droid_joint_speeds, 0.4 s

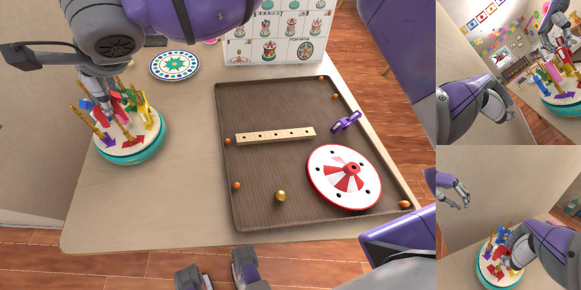R joints 136 17 -102 108 63 -57 89, 492 122 933, -8 23 -97, 94 34 0, 15, tips 15 30 125, 22 61 125, 4 59 125, -12 57 122. L joints 100 94 -85 108 148 -16 -66, 518 362 909, 43 -24 -87, -76 42 -50, 10, tips 15 -34 125, 21 -60 126, 4 -59 125, -12 -60 122. Torso joints 343. Base. Head -18 59. Camera 174 -21 1207, 48 -16 -86, -31 -95 0

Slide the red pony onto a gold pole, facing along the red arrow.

[-0.20, -0.04, -0.16, -0.02, -0.33, 0.10, 0.16, 1.00, 0.000, 0.000, 0.000, 0.000, 0.000, 0.000, 0.000, 0.000, 0.000, 0.000, 0.000, 0.000, 0.00, 0.00, 0.01, 0.01, -0.02, 0.00, 0.03, 0.89, 0.000, 0.000, 0.000, 0.000, 0.000, 0.000, 0.000, 0.000, 0.000, 0.000, 0.000, 0.000, -0.004, 0.000, 0.000, 0.000, 0.00, 0.00]
